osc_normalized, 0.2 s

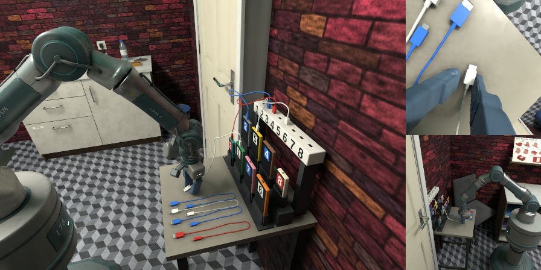R 614 40 753, -8 19 -98, -34 92 21, 23. Base. Camera 559 -602 1360, 15 84 -52, 97 -22 -6

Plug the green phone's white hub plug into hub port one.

[0.002, -0.007, -0.016, 0.000, 0.000, 0.000, 0.49, 0.000, 0.000, 0.000]
